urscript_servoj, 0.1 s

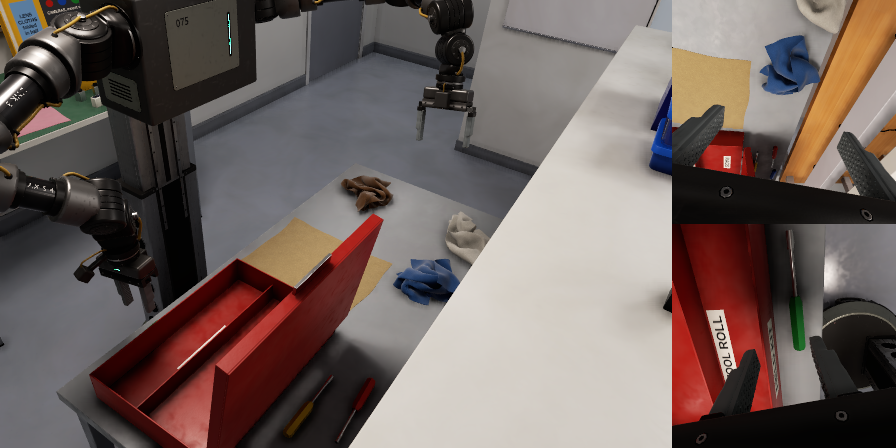R joints 73 70 -122 133 -48 -41 -140, 273 -392 124, 12 0 -99, -98 -16 -12, 49. L joints 103 38 -106 83 -66 15 47, 632 276 363, 17 -26 -95, 98 1 17, 110. Torso joints 899. Base. Camera 997 -841 941, -40 69 -60, 84 54 7
servoj([1.2661, 1.2265, -2.1360, 2.3233, -0.8458, -0.7177, -2.4464]) # right
rq_move(140) # right
servoj([1.8058, 0.6695, -1.8440, 1.4455, -1.1495, 0.2621, 0.8200]) # left
rq_move(0) # left
set_torso([0.899])
set_base([0.000, 0.000, 0.0000])

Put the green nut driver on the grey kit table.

servoj([1.1656, 1.3016, -2.1371, 2.2812, -0.6725, -0.7454, -2.5631]) # right
rq_move(147) # right
servoj([1.8056, 0.6691, -1.8444, 1.4444, -1.1495, 0.2621, 0.8194]) # left
set_base([0.000, 0.000, 0.0001])
